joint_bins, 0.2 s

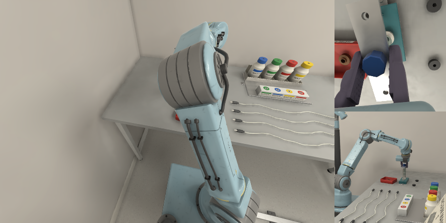R joints -63 34 -73 94 24 100 41, 516 210 132, 0 39 -92, 100 0 0, 29. Torso joints 370. Camera 13 200 490, 60 12 -79, 20 -98 0

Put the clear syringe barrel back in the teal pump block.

128 129 128 129 129 127 128 0 128
